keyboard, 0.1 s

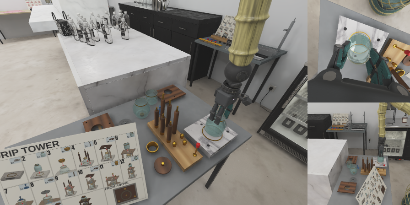R 301 468 468, 1 100 1, -82 1 -57, 54. Camera 1382, 0 64 77, 100 0 0

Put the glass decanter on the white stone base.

> f2 x10
